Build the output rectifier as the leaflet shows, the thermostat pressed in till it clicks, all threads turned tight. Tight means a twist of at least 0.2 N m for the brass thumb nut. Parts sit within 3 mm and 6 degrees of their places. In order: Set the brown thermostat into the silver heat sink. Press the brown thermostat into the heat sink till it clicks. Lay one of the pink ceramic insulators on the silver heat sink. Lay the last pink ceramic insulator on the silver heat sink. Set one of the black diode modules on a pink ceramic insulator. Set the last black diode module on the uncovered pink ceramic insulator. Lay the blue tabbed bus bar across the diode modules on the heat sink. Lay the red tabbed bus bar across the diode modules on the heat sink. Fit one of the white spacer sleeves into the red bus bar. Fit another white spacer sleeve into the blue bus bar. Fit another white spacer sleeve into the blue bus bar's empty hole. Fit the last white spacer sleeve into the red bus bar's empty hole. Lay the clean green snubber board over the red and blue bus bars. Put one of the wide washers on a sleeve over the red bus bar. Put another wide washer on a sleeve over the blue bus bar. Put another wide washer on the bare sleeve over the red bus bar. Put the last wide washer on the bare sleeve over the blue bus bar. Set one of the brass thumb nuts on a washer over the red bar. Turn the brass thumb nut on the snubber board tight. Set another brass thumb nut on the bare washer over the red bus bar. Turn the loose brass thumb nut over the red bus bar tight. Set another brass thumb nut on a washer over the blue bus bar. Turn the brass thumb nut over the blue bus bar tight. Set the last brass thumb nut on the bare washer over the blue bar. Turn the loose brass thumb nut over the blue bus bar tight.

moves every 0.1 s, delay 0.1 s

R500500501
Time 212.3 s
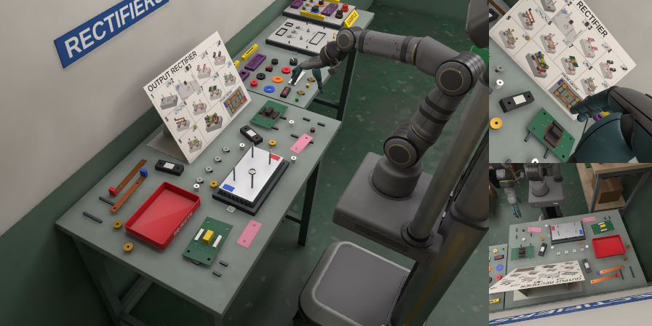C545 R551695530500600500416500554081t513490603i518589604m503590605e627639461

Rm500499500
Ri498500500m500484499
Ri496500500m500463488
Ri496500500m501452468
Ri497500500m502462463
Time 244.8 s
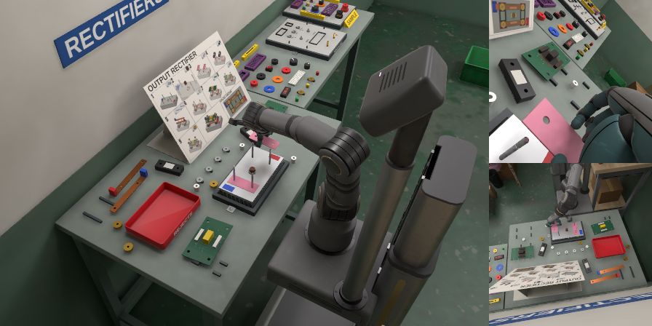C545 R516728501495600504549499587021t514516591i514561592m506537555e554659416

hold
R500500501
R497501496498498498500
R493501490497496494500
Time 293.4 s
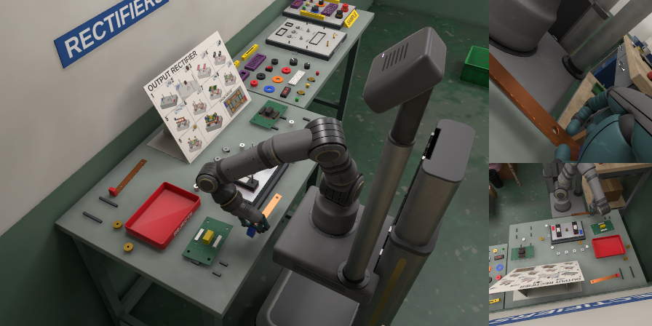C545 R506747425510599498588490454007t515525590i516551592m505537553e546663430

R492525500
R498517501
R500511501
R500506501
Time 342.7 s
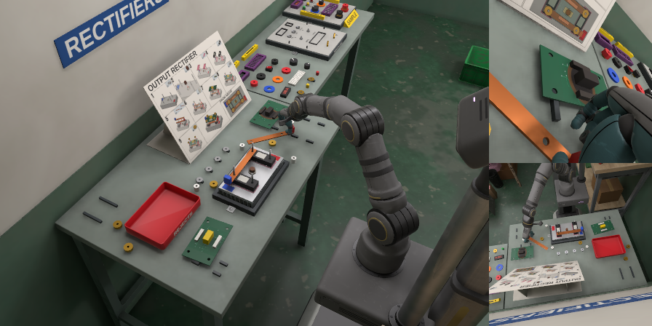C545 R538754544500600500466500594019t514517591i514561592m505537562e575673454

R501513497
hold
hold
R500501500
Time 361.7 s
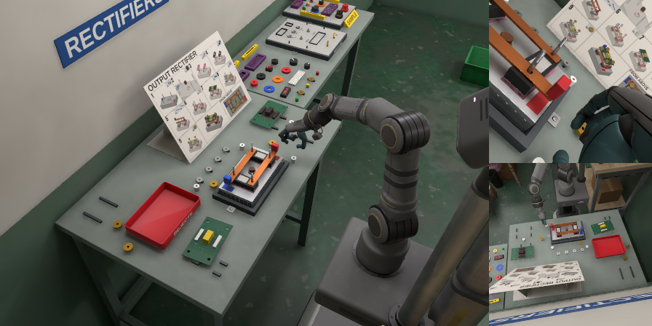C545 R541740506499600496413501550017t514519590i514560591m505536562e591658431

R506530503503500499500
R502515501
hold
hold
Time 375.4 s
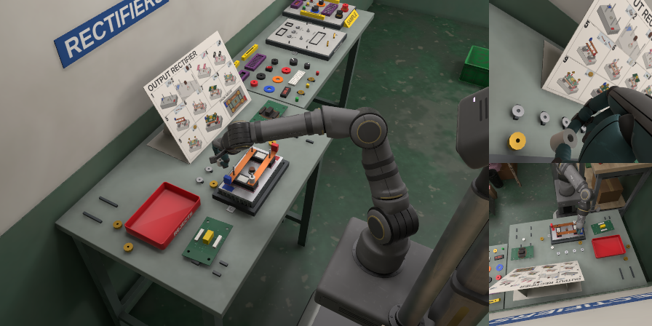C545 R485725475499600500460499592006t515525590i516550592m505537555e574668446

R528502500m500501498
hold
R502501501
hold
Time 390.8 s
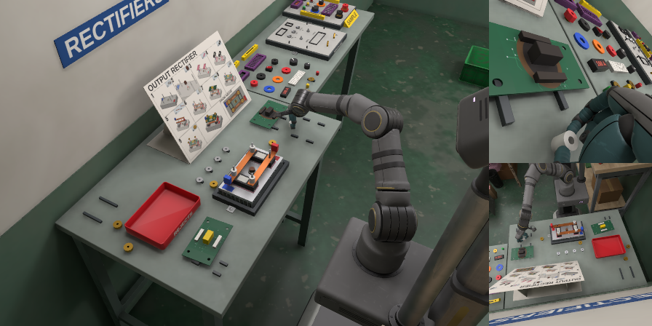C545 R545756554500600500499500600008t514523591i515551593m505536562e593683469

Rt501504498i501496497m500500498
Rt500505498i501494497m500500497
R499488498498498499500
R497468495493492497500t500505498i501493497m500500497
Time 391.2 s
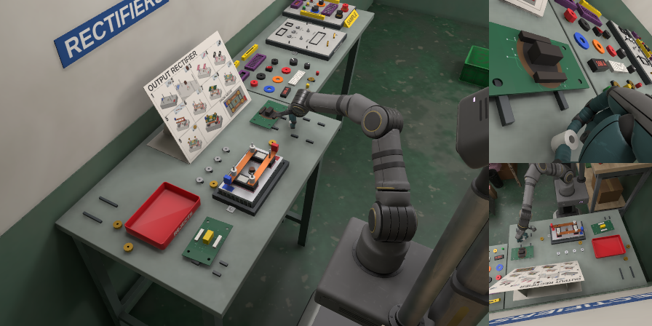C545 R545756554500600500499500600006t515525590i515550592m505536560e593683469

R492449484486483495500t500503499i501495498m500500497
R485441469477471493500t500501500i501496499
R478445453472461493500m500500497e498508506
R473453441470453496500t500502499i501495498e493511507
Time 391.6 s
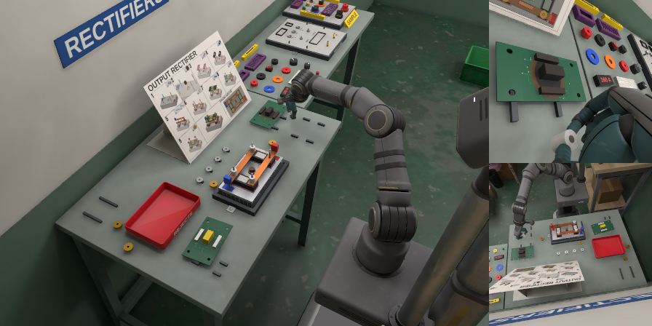C545 R542739548508598483478518596006t515525590i515551592m505537557e594682468

R471463432475449501500i501494497e500504503
R470471426483447507500t500504498m500501498e513495496
R470478423495446514500i501493497e532486489
R472484421506446521500t500505498i501493496e548484483
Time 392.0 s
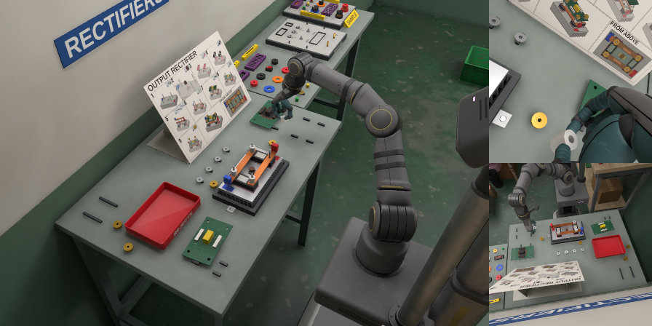C545 R533727524522592468429538560006t515525590i515550592m505537554e595683469

R474491424514449525500m500501499e555489482
R478500431519454526500
R483504448517465521500m500500499
R490504470510480513500
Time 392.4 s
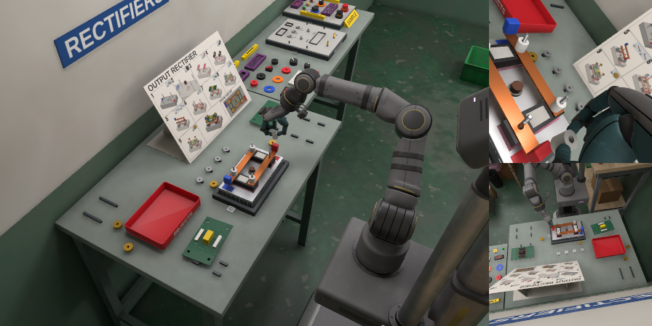C545 R524724503511599490402512517007t515525590i515550592m505538553e611679463

hold
R499501497500498502500t500504498i501494497
Rt500502499i501496498
R500500500t500501499m500500501
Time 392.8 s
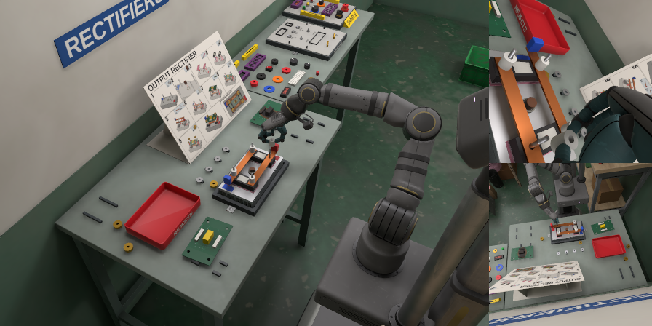C545 R522725496500600500400500500007t515525590i515550592m505538553e617681462

R498501498m500499502
R495502494t499501499m500499503
R494504492
R495506494
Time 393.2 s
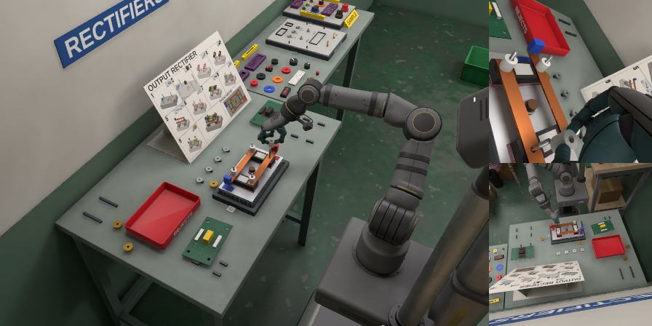C545 R521726495500600500400500500006t515525590i515550592m505537554e617681462

R498507498
R499507500
R500507500
R500507500
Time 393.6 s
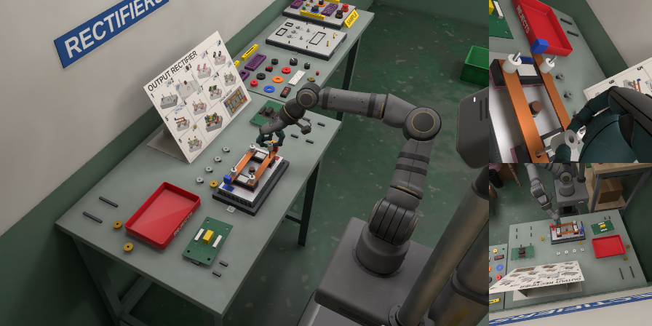C545 R520728494500600500400500500006t515525590i515550592m505537556e617681462

R500512500
R500519500
R499523500
R500521500
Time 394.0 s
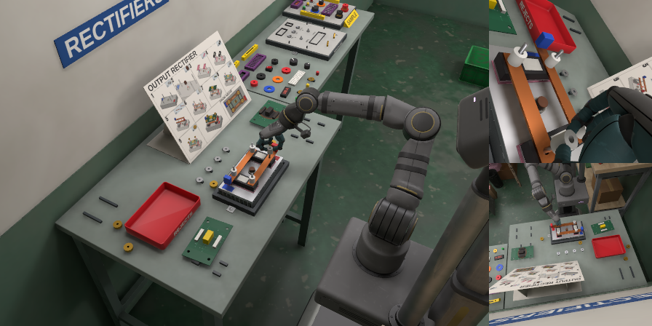C545 R520733493500600500400500500006t515525590i515550592m505537556e617681463

R500514500
R500507500
hold
hold
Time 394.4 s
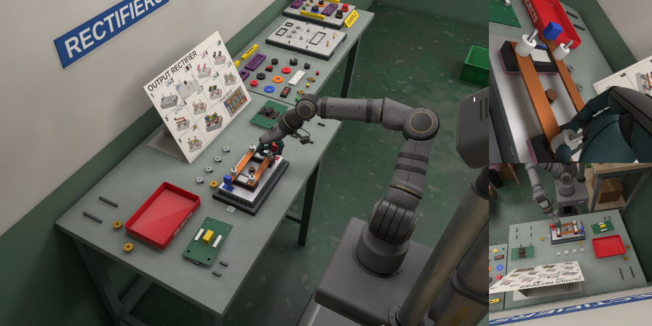C545 R520737493500600500400500500006t515525590i515550592m505537556e617682464

hold
Rt500501500i500498499
Rt501500500i500499500
Rt500499500i500501500
Rt500498500i500502500
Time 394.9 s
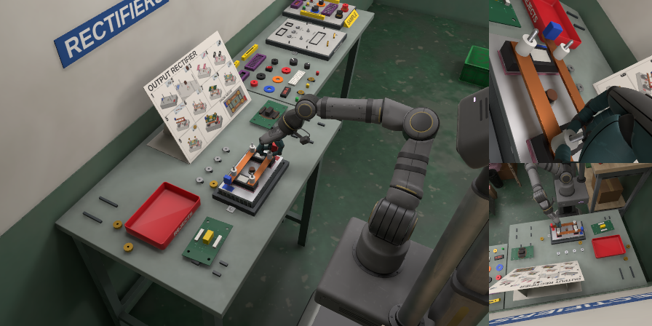C545 R520737493500600500400500500007t515525591i515550592m505537556e617682464

Rt499497500i500503500
Rt499497500i500503500
R499499501t499493500i499509499m500500502
Rt500496500m500501504
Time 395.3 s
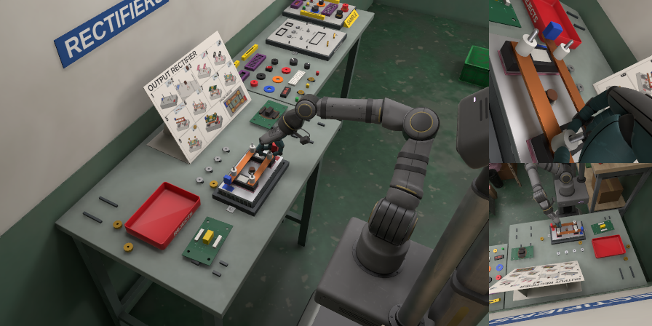C545 R520737493500600500400500500011t514522591i515553592m505537556e617682464

Rt500498500m500500506
R500500500i499502500
R499490498
R496472494500501500500
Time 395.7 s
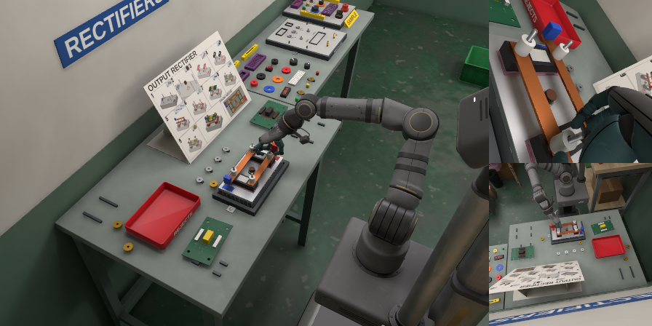C545 R520737494500600500400500500019t514518591i514561591m505537560e617682464

R486462481500504500500
R472464460500508500500e483471478
R459477441500511500500e473464471
R452491431500513500500e464462464
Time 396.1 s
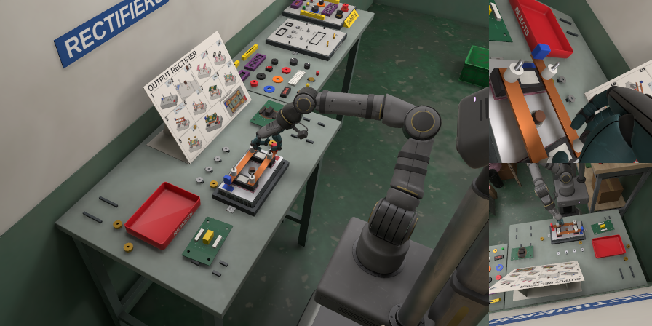C545 R518729490500600500400500503018t514518591i514561592m505537562e615677460

R450502428500514500500e456462458
R449510428500514500500
R450515429500513500500
R453518433500513500500e449485458
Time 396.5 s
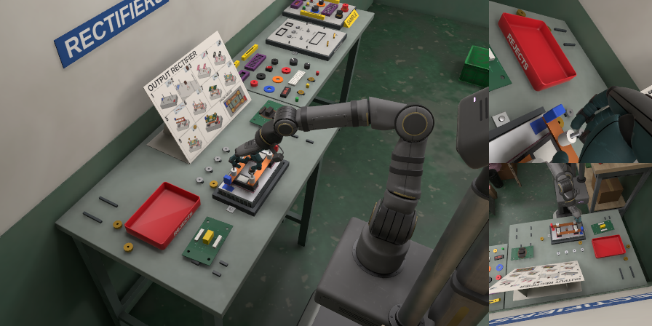C545 R499726464501600500402501520018t514518591i514561592m505537562e600664446

R456520437500512501500e452496474
R460524442500512502500e454505489
R462529446500511501500e452510496
R468536454500509501500
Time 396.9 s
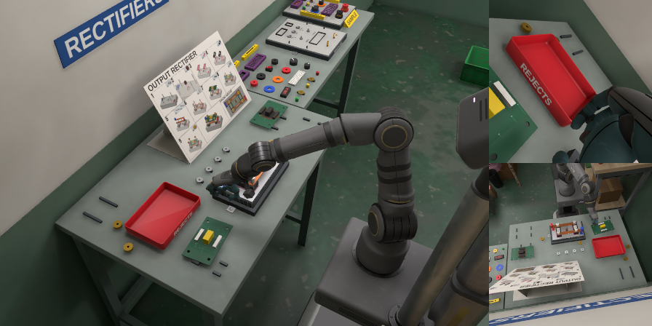C545 R484733442501600500406501534018t514518591i514561592m505537562e583661436

R475541465500507501500
R485533478
R493519489
hold
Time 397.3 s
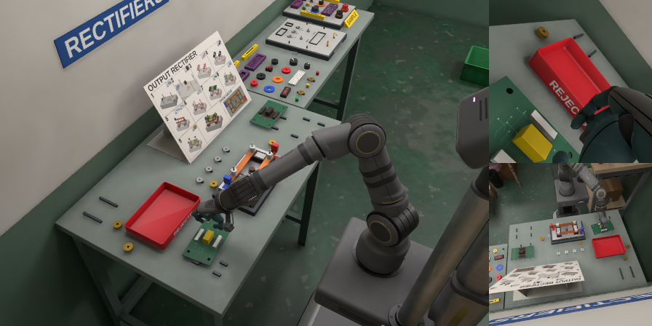C545 R475744430501600501409500542018t514518591i514561592m505537562e568665436

hold
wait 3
R501499501
hold
hold
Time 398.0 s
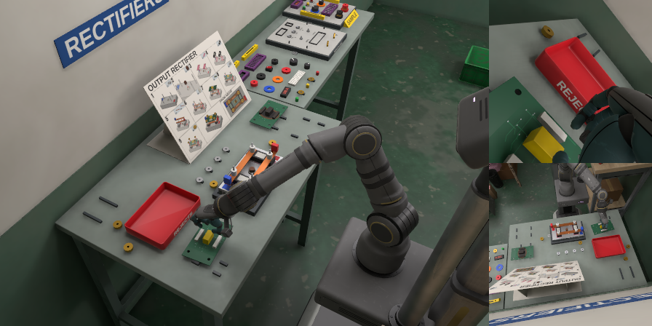C545 R474747428500600501410500543018t514518591i514561592m505537562e567666435

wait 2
Re500498494
Re501496488
Re501496485
hold
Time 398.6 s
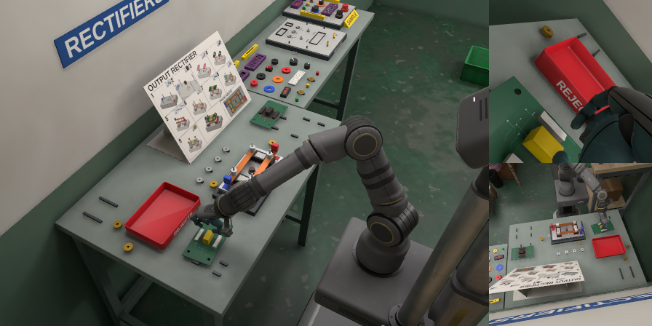C545 R474747428500600500410500543018t514518591i514561592m505537562e567665434

hold
hold
hold
R501506498496499501500
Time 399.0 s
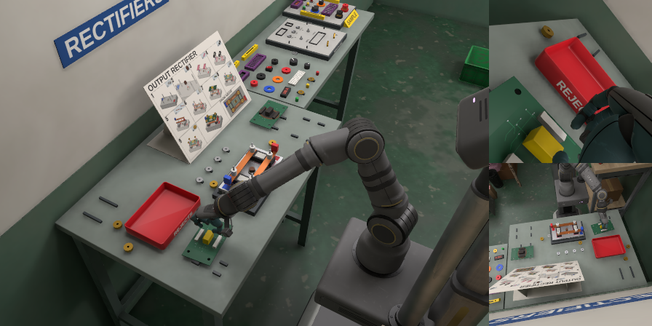C545 R474747428500600500410500543018t514518591i514561592m505537562e568665431

R501513495493498502500
R501518495493498503500
R500518497
R500513499
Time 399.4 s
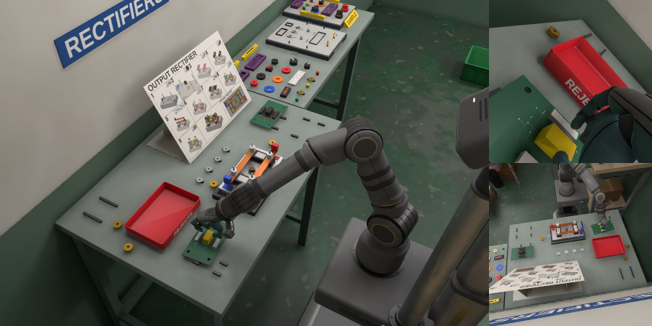C545 R474751427498600494409500541018t514518591i514561592m505537562e567665432

hold
hold
hold
Rt500503500i500497500
Rt501505500i501495500
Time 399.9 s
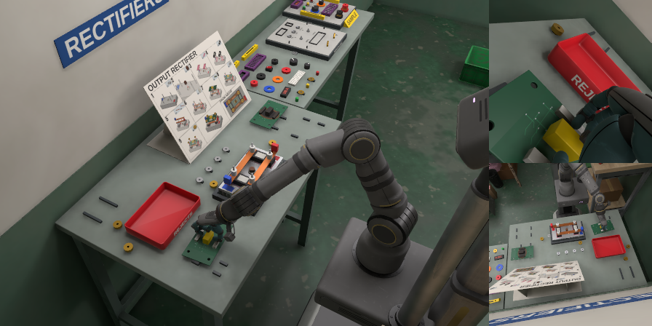C545 R474754426497600494409500541018t514518591i514561592m505537562e566666432

hold
Rt500503500i500495500
Rt500502500i500495500
Ri501495500
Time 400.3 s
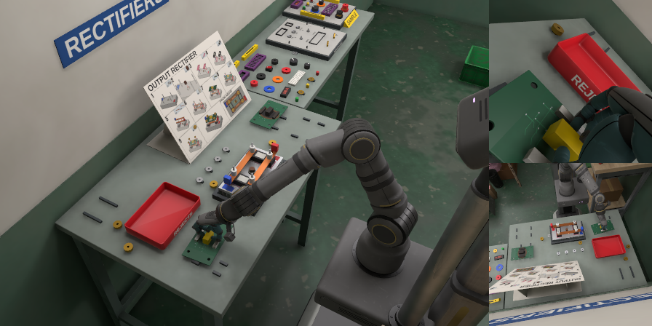C545 R474754426497600494409500541011t515523591i514555592m505537562e566666432

Rt500502500i501495500
Rt500503500
Rt500500499i500499499
Rt500502498i500497498m500500499
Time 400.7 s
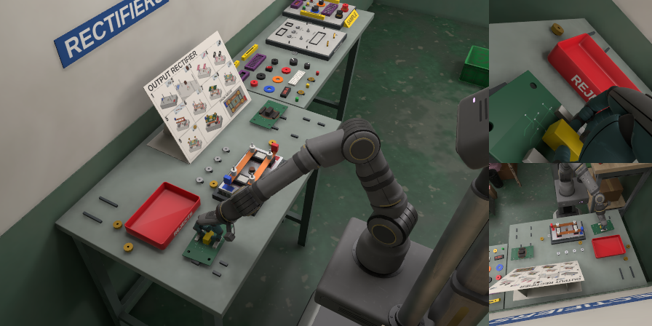C545 R474754426497600494409500541008t514524591i515552592m505537562e566666432

Rt501505497i501495496m500500497
Ri501495497
R500496501t500506498i501494497m500500497
R502480502m500500497
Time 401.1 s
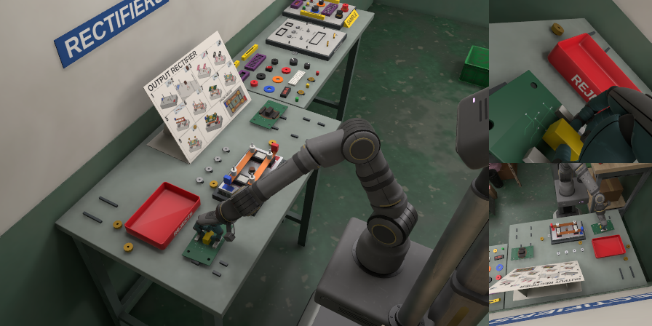C545 R474754426497600494409500541007t515525590i515551591m505537559e566666432

R505461505
R511447512500501499500m500500497
R519443520
R527447528501502499500
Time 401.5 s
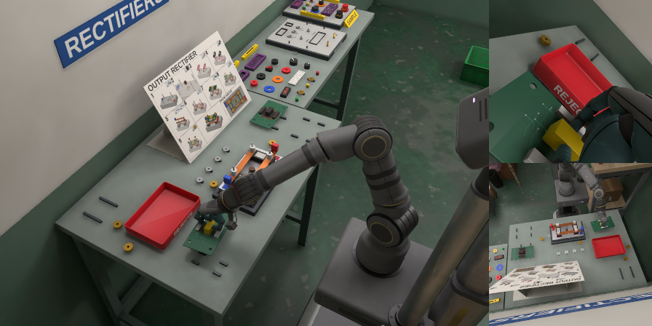C545 R476741429497600494409500542007t514525590i515552591m505537556e572663431

R534454535m500500498
R539463540502502499500
R543471543502502498500
R545477545502502498500t501505498m500501499
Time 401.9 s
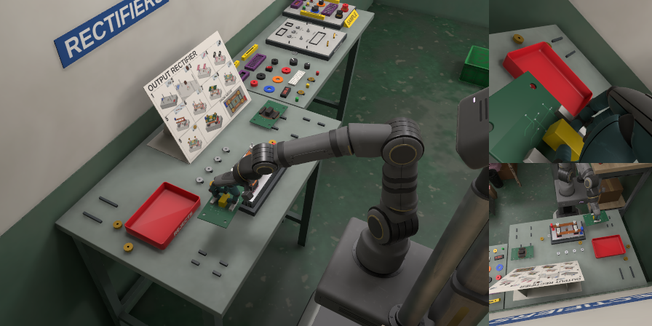C545 R488726440498600495410500544007t514525590i515552591m505537554e586657421

R546482547501502499500
R547486549501502500500
R547491549501503499500
R547497549502503499500
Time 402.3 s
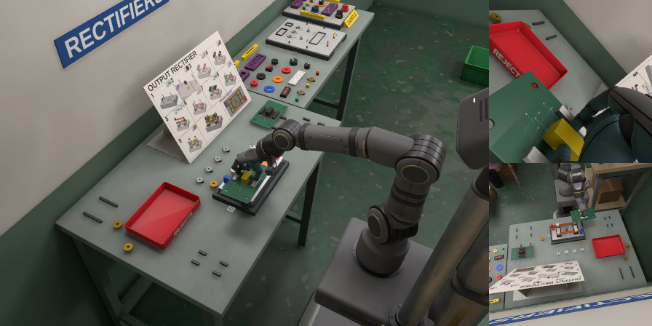C545 R501721454499600497411500546007t515525590i515551591m505538553e592657407

R546503548
R542511543502502499500
R534517535
R521514522
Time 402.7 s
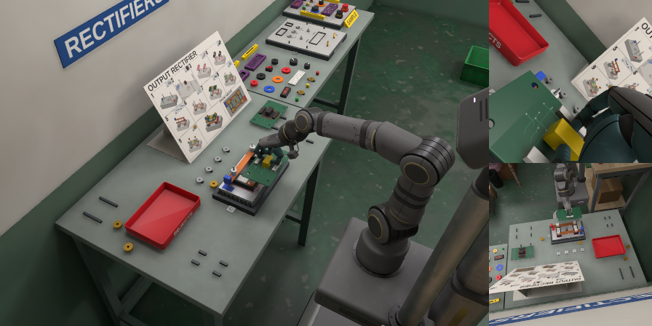C545 R519722471499600499412500548007t515525590i515551591m505538553e595657406

R510508511501501499500
hold
hold
hold
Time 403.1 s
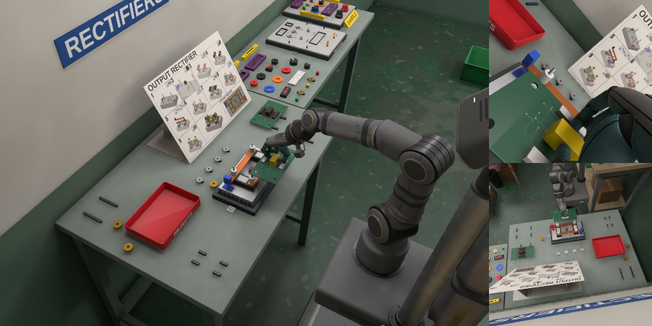C545 R523725475500600500413500549007t515525590i515551591m505538553e596657407

hold
hold
hold
R499500501
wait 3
R489501507
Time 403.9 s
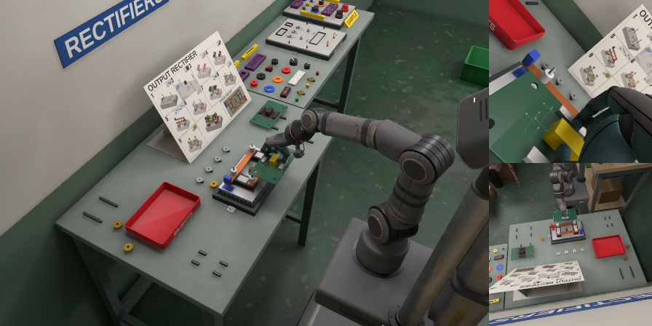C545 R523725475500600500413500549007t515525590i515551591m505538553e595657407

R478502513
R468502518499499500500
R465502520
R467502519
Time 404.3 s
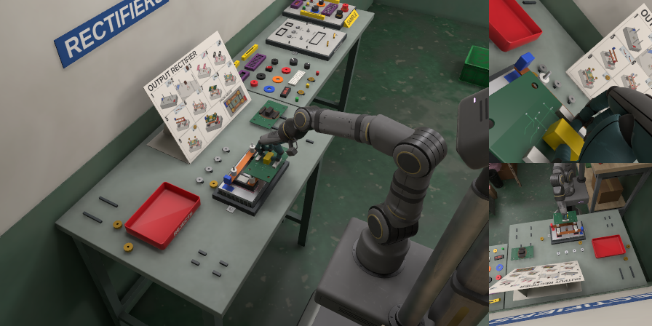C545 R517725479501600500413501549007t515525590i515551591m505538553e593656414

R471502517
R481501511
hold
hold
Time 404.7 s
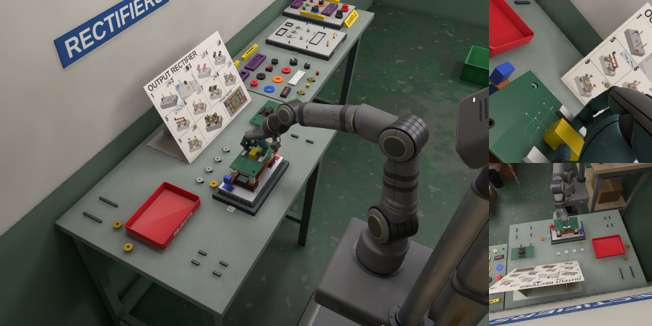C545 R508726484501600499412501548007t515525590i515551591m505538553e588657426

hold
R500500500501500501500
R500502500501500502500
R500504500502500502500
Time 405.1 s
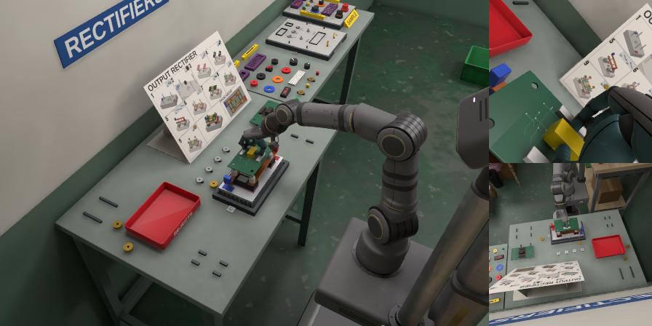C545 R506726485500600500412500548007t515525590i515551591m505538553e588658426

R500505500501499502500
R499506500
R499507500
R500507501
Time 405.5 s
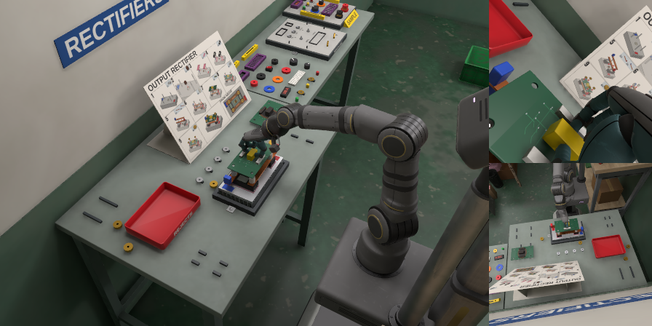C545 R506728485498600501412498548007t515525590i515551591m505538553e588657426

R500507501
R500506501
R500507500
R500506500
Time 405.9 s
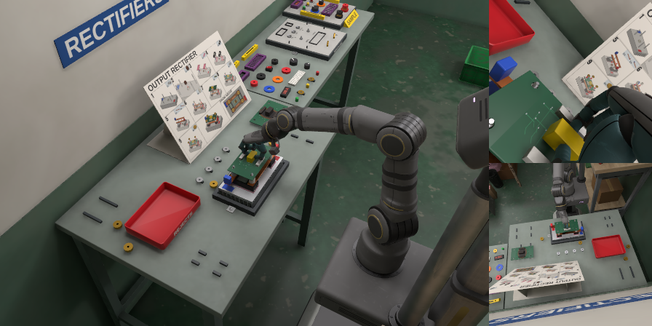C545 R506730485498600501412498548007t515525590i515551591m505538553e588658427

hold
R500502500
hold
hold
